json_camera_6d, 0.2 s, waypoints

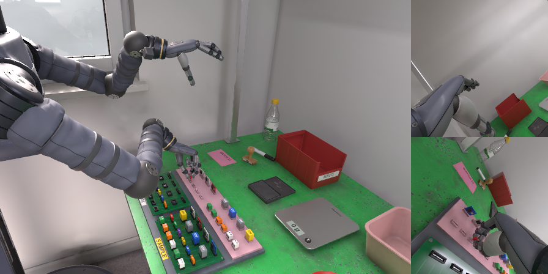R -58 139 1075, 18 98 12, 91 -21 37, 1, tips 15 39 124, 24 54 126, 7 54 125, -9 40 60, -21 39 54. L 1 -212 907, 63 62 47, -75 64 16, 96, tips 15 12 123, 21 -106 124, 4 -106 125, -13 -107 122, -28 -104 102. Base. Camera 1421, 3 -89 -46
{"right": {"position": [-0.058, 0.139, 1.075], "rotation": [-0.382, -0.040, 0.923, 0.907, -0.209, 0.366], "gripper": 0.001, "thumb": [0.015, 0.039, 0.124], "index": [0.024, 0.054, 0.126], "middle": [0.007, 0.054, 0.125], "ring": [-0.009, 0.040, 0.060], "little": [-0.021, 0.039, 0.054]}, "left": {"position": [0.001, -0.212, 0.907], "rotation": [0.201, 0.455, -0.867, -0.749, 0.642, 0.164], "gripper": 0.096, "thumb": [0.015, 0.012, 0.123], "index": [0.021, -0.106, 0.124], "middle": [0.004, -0.106, 0.125], "ring": [-0.013, -0.107, 0.122], "little": [-0.028, -0.104, 0.102]}, "base": [0.000, 0.000, 0.000]}

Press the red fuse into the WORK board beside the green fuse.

{"right": {"position": [-0.103, 0.118, 1.065], "rotation": [-0.382, -0.040, 0.923, 0.907, -0.209, 0.366], "gripper": 0.000, "thumb": [0.016, 0.053, 0.119], "index": [0.022, 0.046, 0.123], "middle": [0.006, 0.047, 0.122], "ring": [-0.009, 0.041, 0.057], "little": [-0.021, 0.040, 0.052]}, "left": {"position": [0.001, -0.212, 0.906], "rotation": [0.201, 0.459, -0.865, -0.753, 0.637, 0.163], "gripper": 0.096, "thumb": [0.015, 0.012, 0.123], "index": [0.021, -0.106, 0.124], "middle": [0.004, -0.106, 0.125], "ring": [-0.013, -0.107, 0.122], "little": [-0.028, -0.104, 0.102]}, "base": [0.000, 0.000, 0.000]}
